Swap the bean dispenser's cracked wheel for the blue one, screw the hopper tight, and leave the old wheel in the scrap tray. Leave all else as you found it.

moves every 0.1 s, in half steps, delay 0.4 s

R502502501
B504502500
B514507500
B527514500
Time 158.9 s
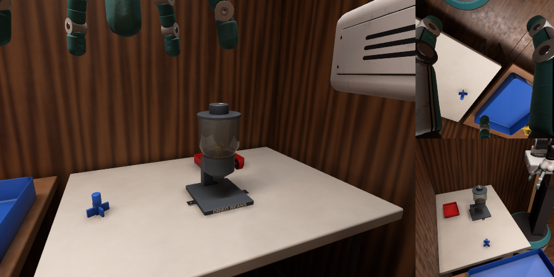C516 R480494307500600500400500503158t500410647i585472647m553573647r447573647l415472647e564376295

R500502504 B538521501
B545525501
B548526501
B546524501
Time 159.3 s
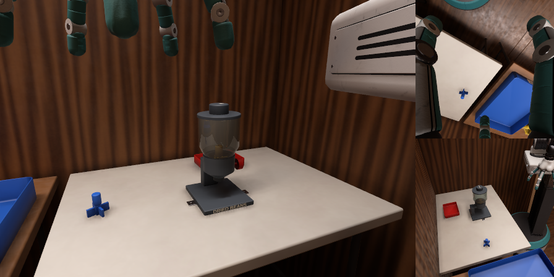C516 R478494312500600500400500503158t500410647i585472647m553573647r447573647l415472647e561376301

B540521501
B530516500
B517509500
hold
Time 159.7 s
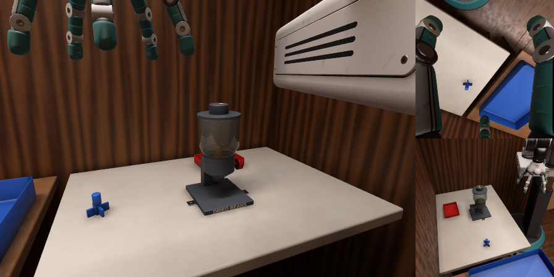C516 R467494333500600500400500503158t500410647i585472647m553573647r447573647l415472647e551376321

hold
hold
hold
hold
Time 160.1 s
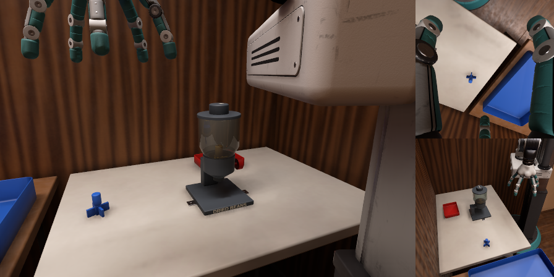C516 R463494342500600500400500503158t500410647i585472647m553573647r447573647l415472647e547376329

hold
hold
R512502517500524500500t500503500i497501500m498498500r502498500l503501500
R523502535500550500500t500506500i494502500m496495500r504495500l506502500
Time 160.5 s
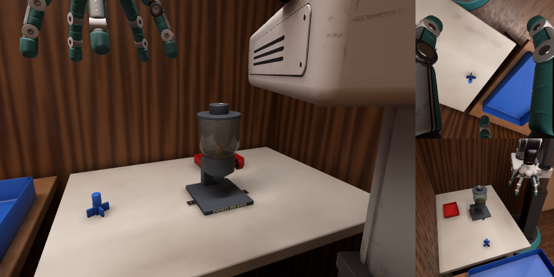C516 R463494341500600500400500503158t500410647i585472647m553573647r447573647l415472647e547376329

R530502548499566502500t500509500i491503500m495492500r505492500l509503500
R533502551499572502500t500510500i490503500m494492500r506492500l510503500
R537504553500576500500t500509500i490503500m494491500r506491500l510503500
R537504553501578498500t500507500i490503500m494491500r506491500l510503500
R535504552501576498500t500505500i490504500m494491500r506491500l510503500
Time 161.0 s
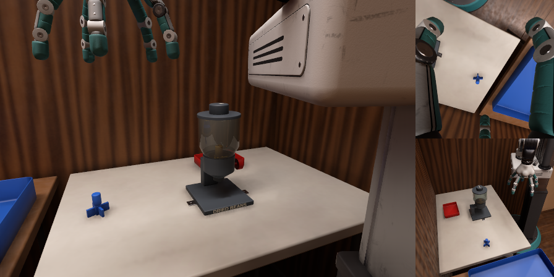C516 R466494346500600500403500526154t500415647i581474647m550569647r450569647l419474647e550375330

R534506554502576501500t500505500i490504500m494491500r506491500l510504500
R534506554502576501500t500506500i490504500m493491500r507491500l510504500
R535506552500578500500t500508500i490503500m493491500r507491500l510504500
R534506554500578500500t500508500i489503500m493491500r507491500l511503500
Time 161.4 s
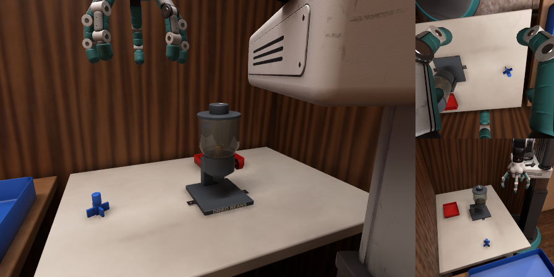C516 R473494357500600499433500574129t500426647i568478647m542558647r458558647l432478647e553375332

R534508554501576498500t500509500i490503500m494492500r506492500l510503500
R535508552501576498500t500509500i496501500m497496500r503496500l504501500
R535510552500576500500t500509500i496501500m498497500r502497500l504501500
R535510552502576501500t500504500
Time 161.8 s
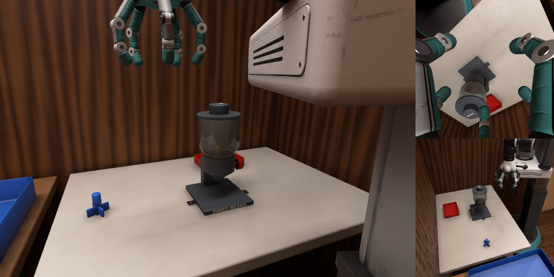C516 R480496368499600499484500599106t500434647i557482647m535547647r465547647l443482647e555374333

R535510552501576498500t500504500
R535510552501578498500t500502499i497501499m498497499r502497499l503501499
R534512554500578500500t500508499i490503498m494491498r506491498l510503498
R532512553502576501500t500503500i501500500m500501500r500501500l499500500
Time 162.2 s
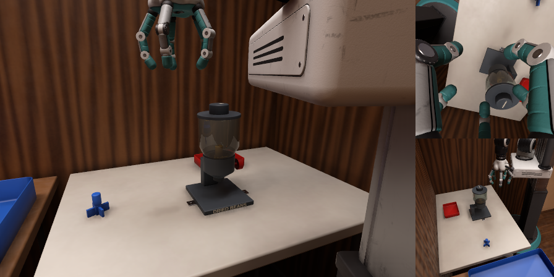C516 R487497380500600499539501592090t500445647i550484647m530542647r470542647l450484647e555375335

R533514551502576501500i503499500m502503500r498503500l497499500
R533516551501576498500
R533516551501576498500t500499500
R533518551500576500500
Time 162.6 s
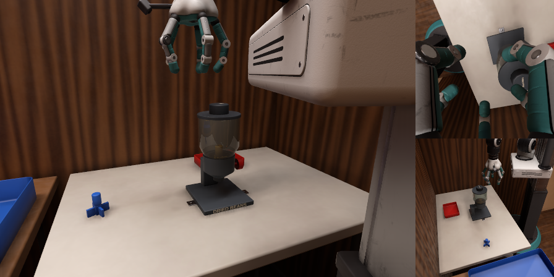C516 R494499391500600499583501556078t500450646i543486646m527537646r473537646l457486646e554375339

R534520550502578501500
R532526549503578499500
R528530543501574498500
R520532532500564500500
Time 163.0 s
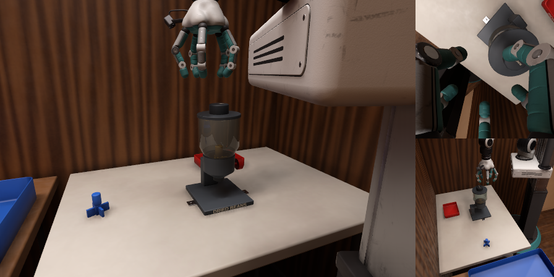C516 R500502403500600499600500503085t500450647i548484646m530541646r470541646l452484646e553376344

R513530520502550501500
R507520508502528501500
R504508502
hold
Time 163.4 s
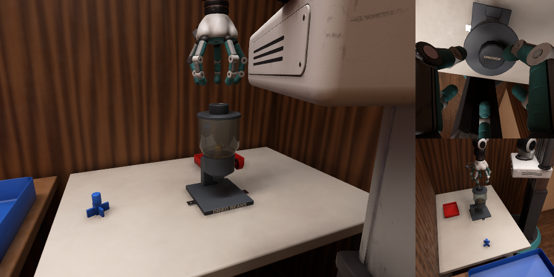C516 R506508413500600499586500449086t500449647i548484646m530541646r470541646l452484646e551379351

hold
hold
hold
R504502497
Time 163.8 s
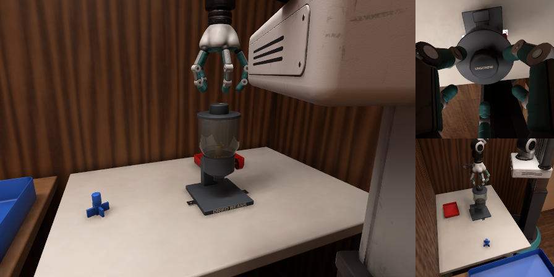C516 R507511415499600500576501435086t500449647i548484646m530541646r470541646l452484646e550379353

hold
R504502497
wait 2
R500510500t500502500i499500500m499499500r501499500l501501500
R499522502t500505500i496501500m497496500r503496500l504502500
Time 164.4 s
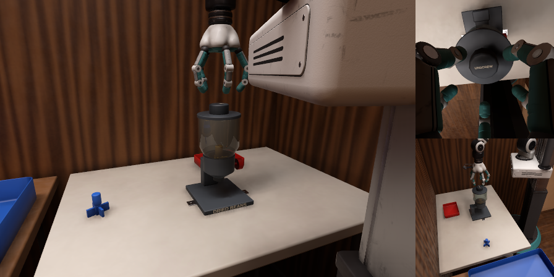C516 R508511414500600500576501435086t500449647i548484646m530541646r470541646l452484646e550379353

R499534502t500505500
R499542502t500505500i496502500m497496500r503496500l505501500
R500546500t500505500i496502500m497496500r503496500l504501500
R500542500500500500500t500505500i496502500m497496500r503496500l504501500
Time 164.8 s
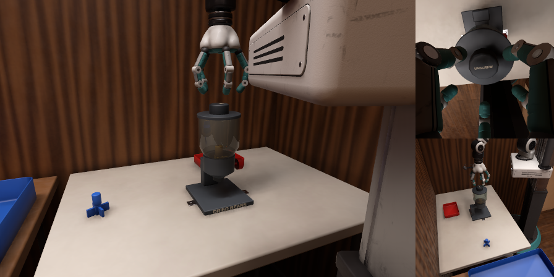C516 R507513414500600500576500435083t500451647i548484646m529540646r471540646l453485646e549380354

R500530500t500505500i496501500m497496500r503496500l504501500
R503520499t500505500i496501500m497496500r503496500l504501500
R503510499t500505500i496501500m497496500r503496500l504501500
Rt500505500i496501500l504501500
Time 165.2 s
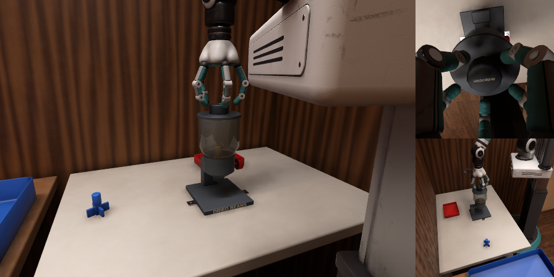C516 R507522415500600500576500435071t500458647i543486646m526535646r474535646l458486646e545383360

Rt500505500i496501500m497496500r503496500l504501500
Rt500505500i496501500l504501500
Rt500505500i496501500m498496500r503497500l504501500
Rt500505500i496501500m498496500r503497500l504502500
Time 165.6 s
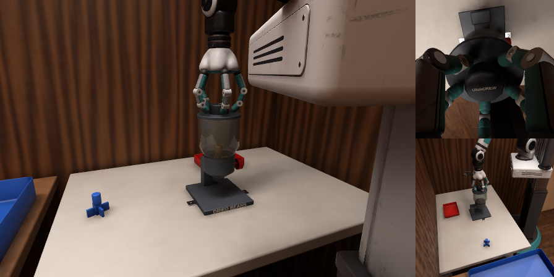C516 R507524415500600500576500435059t500464647i538488646m522531646r477531646l462488646e544384361

Rt500500499i496501500m497497500r502496500l504502500
Rt500499499i496501500m497497500r499500500l504502500
R503502499500498500500i496502500m500501500l504501500
Ri496502500l499500500
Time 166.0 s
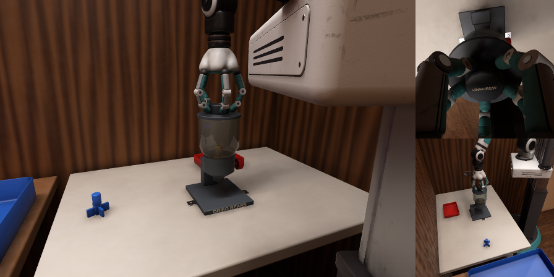C516 R507524415500600500576500435050t500468647i534489646m520527646r480528646l467489646e544384361

Rt500501500i499500500m499498500r501499500l502500500
R501502498t500511495i485505493m489485493r510486493l516505493
Rt500522490i472509484m481474484r519475485l530510484
Rt500528485i464512476m477468475r523469477l537512476
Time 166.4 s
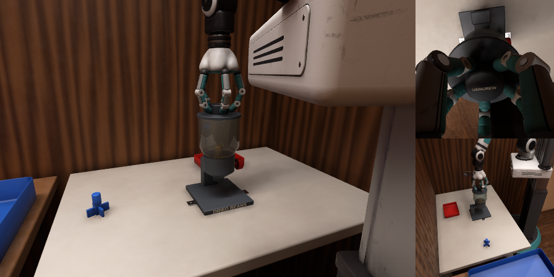C516 R507524415500600500577500436051t500467646i530490647m520527647r480528646l468490647e544384361

R501500498500498500500t500526486
R501500498500488500500
R501500498500476500500i465511477
R501500498500462500500l535513477
R501500498500450500500i465508478m481468476r525472478l535515477
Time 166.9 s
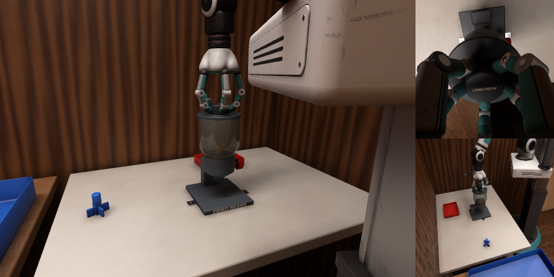C516 R507525415500600500577500436045t500470645i529491646m518525646r482525645l471490646e544384361

R501500498500430500500
R501500498500412500500i465506478m482467477r527473478l535517477
R501500498500400500500
R501500498502394501500
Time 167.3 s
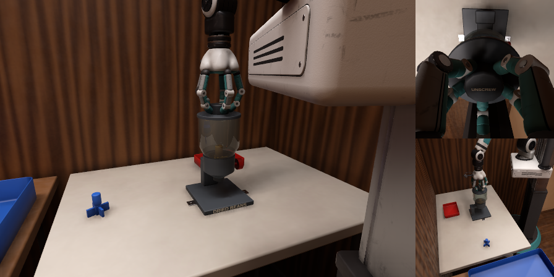C516 R507525415500600500590500456045t500470645i528493645m515526646r479523645l471488646e544384361

R501500498502390501500
R501500498500390500500i465510478m478469476r522471478l536513477
R501500498500390500500
R501500498500392500500
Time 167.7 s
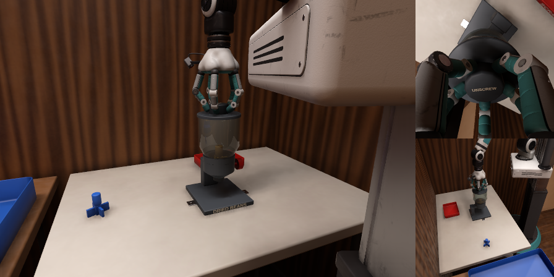C516 R507524415500600500597500523045t500470645i528490646m518524646r482525646l470491646e544384361

R501500498500392500500
R501500498500390500500
R501500498500390500500
R501500498500392500500
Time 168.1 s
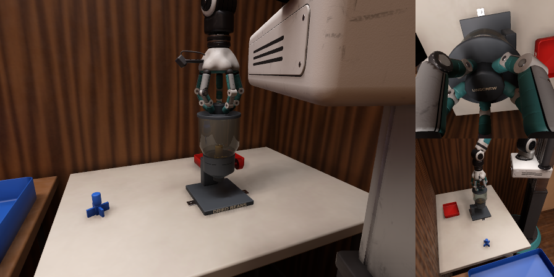C516 R507524415500600500551500586045t500470645i528490646m518524646r482525645l471491646e544384361

R501500498500392500500
R501500498500390500500i465511477l536512477
R501500498500390500500
R501500498500392500500
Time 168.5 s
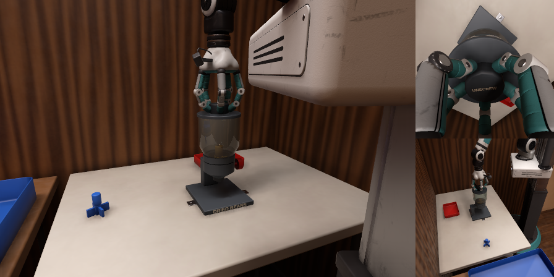C516 R507524415500600500474500597045t500470645i528490646m518524646r482525645l470491646e544384361

R501500498500392500500
R503500499500390500500
R503500499500390500500
R501500498500392500500
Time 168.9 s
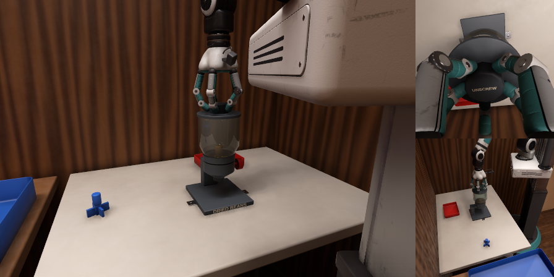C516 R507524414500600500413500549045t500470645i528491646m518524646r482525645l471490646e544384361

R501500498500392500500
R503500499500390500500
R503500499500390500500
R501500498500392500500
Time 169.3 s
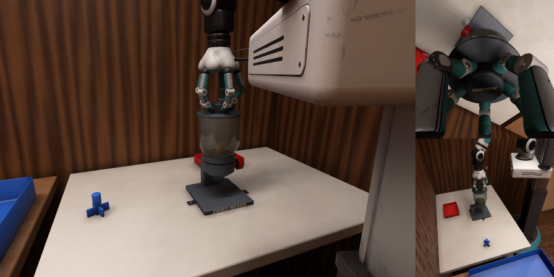C516 R507524415500600500404500471045t500470645i528491646m518524646r482525645l471490646e544384361

R501500498500392500500
R501500498500398500500
R503500499500406500500
R503500499500424500500
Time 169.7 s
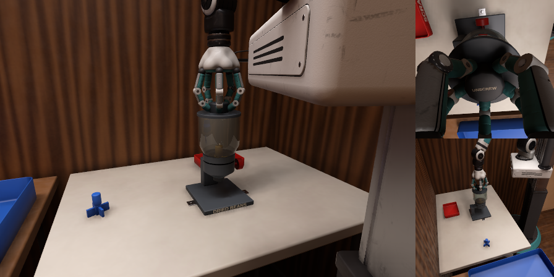C516 R507524415500600500454500411045t500470645i528491646m518524646r482525645l471490646e544384361

R501500498500444500500
R501500498500468500500
hold
hold
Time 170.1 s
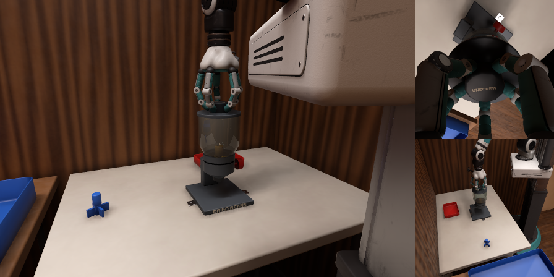C516 R507523415500600500519500402045t500470645i528491646m518524646r482525645l471490646e545384361

Rt500521490i471509483m481474482r518475484l530510483
Rt500508497i488504495m492489495r507490495l512504495
Rt500499500i500500501m500500501r500500501l500500501
Ri501500500m500501500r500501500l499500500
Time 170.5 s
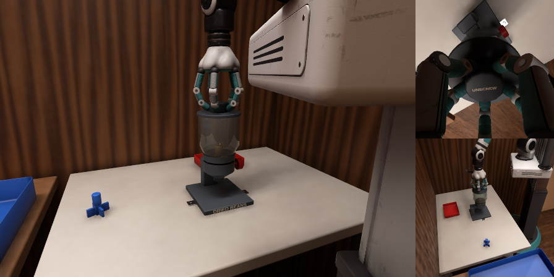C516 R507523415500600500533500406045t500470645i529490646m518524646r482525646l471490646e545384361

hold
R503502499500504500500t500500499i500500499m500500499r500500499l500500499
R503502499500524500500t500498499i501500499m501501499r499502499l498500499
R503502499499548502500t500496499i503499499m502503499r497503499l496499499
R503502499499572502500t500496500i503499500r497503500
R501502498500590500500t500498500r498502500l498499500
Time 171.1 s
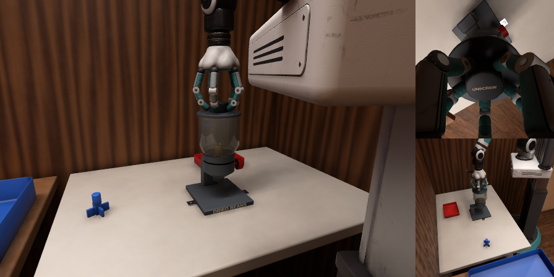C516 R507523415500600500533500405050t500467646i531490646m520526647r481527646l469490646e545384360

R501502498500602500500t500499501i503499501m501503501r499501501l498499501
R500502500500606500500t500499501
R502502501500606500500r499501501
R503502499500606500500
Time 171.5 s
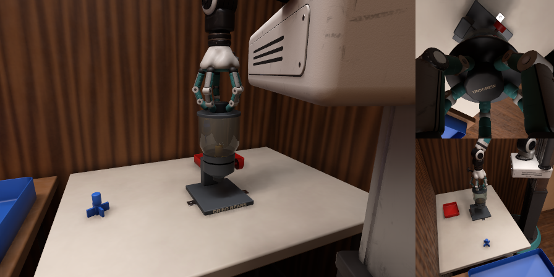C516 R507523415500600500492500400057t500463645i533489646m522528646r479530645l465489645e545384361

R503502499500608500500i501500500
R501502498500608500500
R501502498500608500500
R501500498500608500500
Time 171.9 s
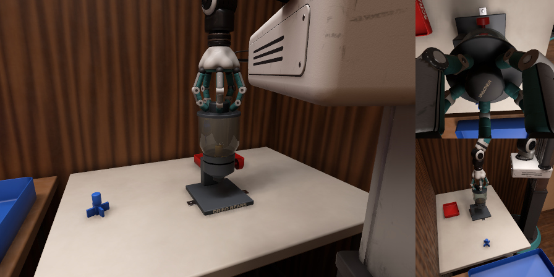C516 R507524415500600500425500434060t500462646i536488646m522531647r478531646l464488646e545384361

R503500499500606500500t500499500
R503500499500606500500
R503502499499608502500
R503502499499608502500
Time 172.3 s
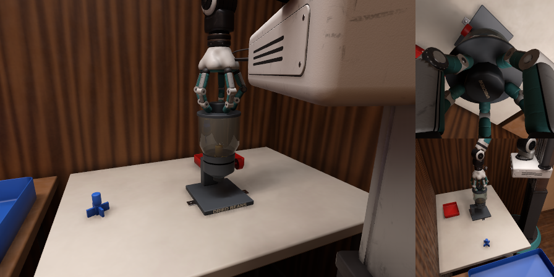C516 R507524415500600500400500507060t500462646i536488646m522531647r478531646l464488646e544384361

R503502499500608500500
R501500498500606500500
R500500500500604500500
R502502501500600500500
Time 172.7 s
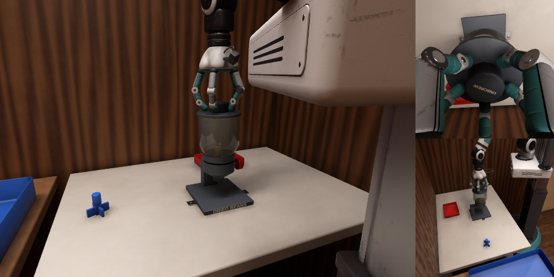C516 R507524415500600500435500576060t500461646i536488646m522531647r478531646l464488646e545384361

R503502499500590500500
R501502498500574500500
R501500498500552500500
R503502499500524500500
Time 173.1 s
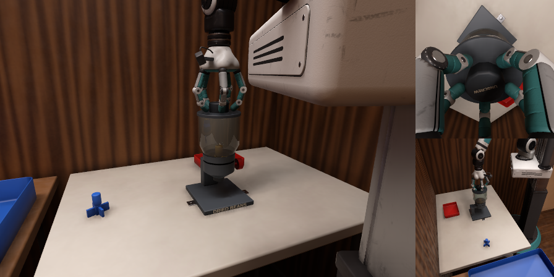C516 R507524415500600500506500600060t500461646i536488646m522531647r478531646l464488646e544384361

R503502499
hold
hold
Rt500502500i498501500m498498500r501498500l502501500
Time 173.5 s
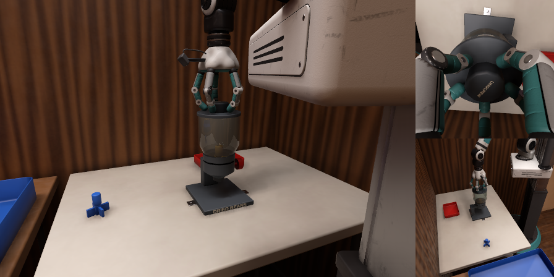C516 R507524415500600500551500586060t500461646i536488646m522531647r478531646l464488646e544384361

Rt500504500i496502500m497496500r503496500l504501500
Ri496502500m497496500l504501500
Rt500504500i496501500m497496500r503496500l504501500
Rt500504500i495501500m497496500r503496500l504501500
Rm500499500r503496500l504501500
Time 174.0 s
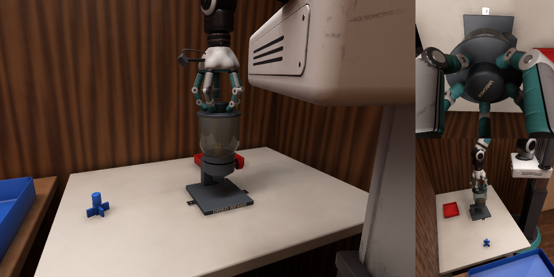C516 R507524415500600500552500586057t500463646i535489646m521529647r478529646l465489646e544384361

Rt500499500i499500500m499498499r501499500l501500500
Rt500510496i485505493m490486493r509487493l514505494
Rt500520491i471509484m481474484r518476484l528509485
R501500498499496502500t500527485i463512475m476467475r523468475l537512476
R501498498499480502500t500526486i464512476r523470476
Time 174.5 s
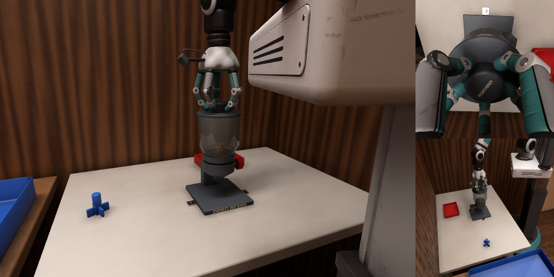C516 R507524415500600500552500586047t500468646i530490646m518526646r481525646l470490646e544384361

R501496498502462501500i464512477l535512477
R501494498502442501500m478469476
R503494499500424500500
R503492499500408500500
R501490498500398500500
R501490498500396500500
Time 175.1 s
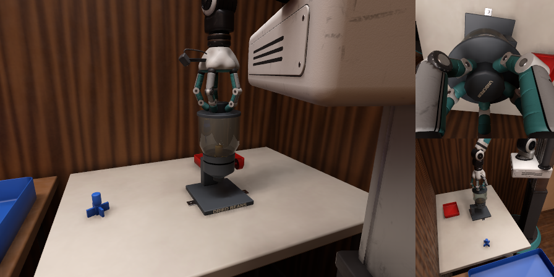C516 R507524415500600500534500594045t500469645i529491646m518525646r482524646l471490646e545384361

R503490499500396500500
R503490499500394500500
R503490499500394500500
R503490499500394500500
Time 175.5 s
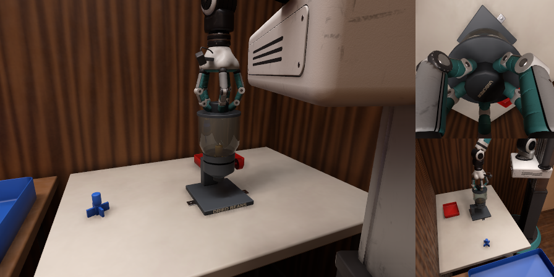C516 R507524415500600500467500595045t500469645i529491646m518525646r482524646l471490646e545384361

R503490499500396500500
R503490499500396500500
R503490499500394500500
R503490499500394500500
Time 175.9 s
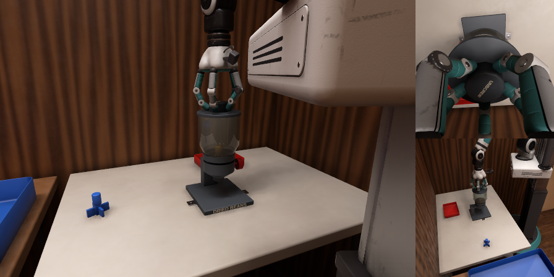C516 R507523415500600500411500545045t500469645i530491646m518525646r482524646l471490646e545384360

R503490499500394500500
R503490499500396500500
R503490499500398500500
R503490499500402500500
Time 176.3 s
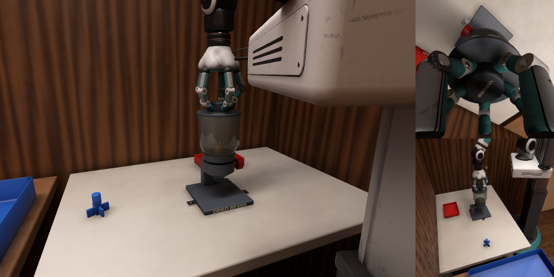C516 R507523415500600500405500470045t500469645i529491646m518525646r482524646l471490646e545383360

R503490499502416501500
R503490499502430501500
R503490499500444500500
R503490499500454500500i464510477m479468475r524471476l535513476
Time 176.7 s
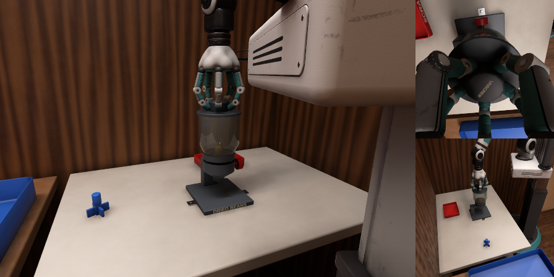C516 R507523415500600500451500413045t500469645i529491646m517525646r482524646l471490646e545383360

R503490499500464500500
R503492499500470500500
R502502496500474500500
R502502496500476500500i464512477m477469476r522470477l534511478
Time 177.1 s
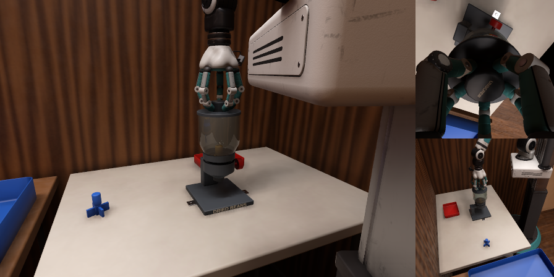C516 R507523415500600500497500400045t500469645i529491646m517525646r482524646l471490646e545383360

R504498497500484500500
R503498499
hold
hold
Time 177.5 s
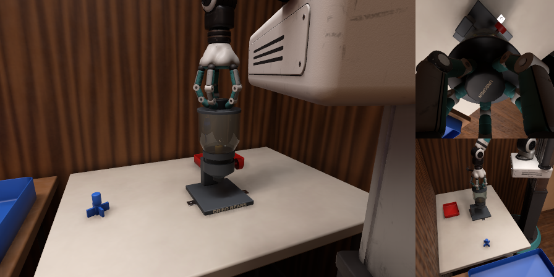C516 R507522415500600500519500402045t500469645i529489646m519524646r483525646l471491645e545383360

R501482498
R503464499
R506450501i465513477m476469476r521470477l535511478
R516448503500502500500
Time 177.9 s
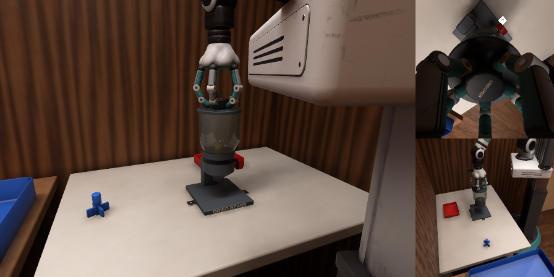C516 R507522415500600500524500403045t500469645i529490646m519524646r483525646l471491645e545383360

R539456512500506500500
R566468521500508500500
R587484527500512500500
R598498532500516500500
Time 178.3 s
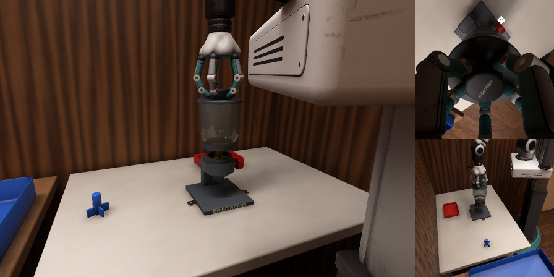C516 R508512415500600500524500403045t500469645i530490646m518525646r482525646l471491645e550380354

R600514533500518500500
R598526532501518498500
R593542529501518498500
R584556527501518498500
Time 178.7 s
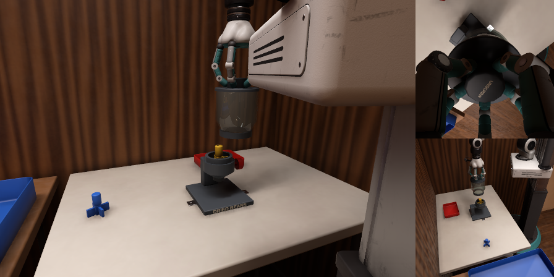C516 R525509420499600500515500401045t500469645i530490646m518525646r482525646l471491645e557378352

R573572524501518498500
R562584519501518498500
R549594515500516500500
R535598510500516500500
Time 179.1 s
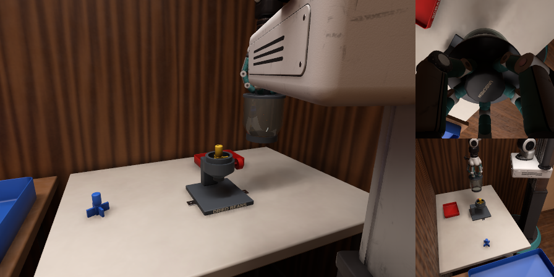C516 R544517427499600500502500400045t500469645i530490646m518525646r482525646l471491645e561380360

R522600506501514498500
R513596502501512498500
R504578500
R501556498
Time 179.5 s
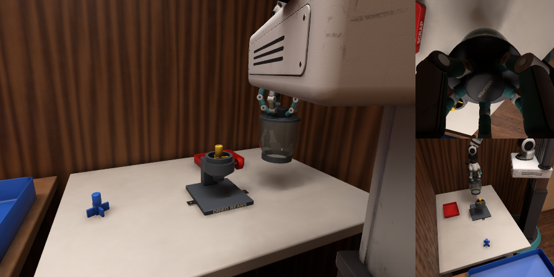C516 R555536431499600499489499401045t500469645i530490646m518525646r482525646l471491645e562388376

R501534498
R501518498
R501508498
R501504498
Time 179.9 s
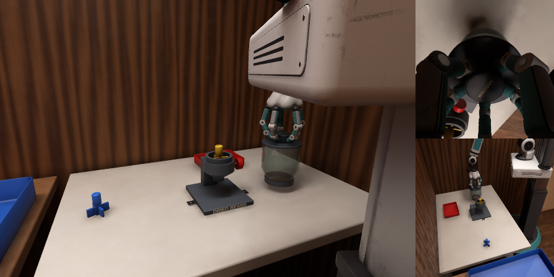C516 R556553431500600499484499401045t500469645i530490646m518525646r482525646l471491645e561399388

hold
R501502498
hold
hold
